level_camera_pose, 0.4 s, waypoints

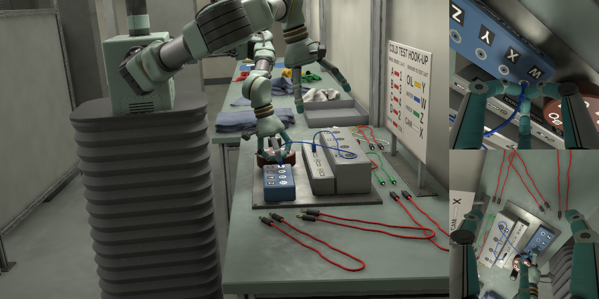R 210 244 1185, 26 97 -2, -96 26 10, 142, tips 0 -82 147, 71 41 147, -71 41 147. L 135 483 1401, 24 96 -12, -85 27 46, 9, tips 0 9 129, 13 -6 131, -13 -5 130. Base. Camera 561, -2 29 96, 100 8 0
R553561546526597498404526510142t500500500i500500500m500500500 L534621600524596488415527546009t500500500i500500500m500500500 B500500500

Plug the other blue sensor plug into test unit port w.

L533621600519598490414521546006t500501500i500501500m501500500
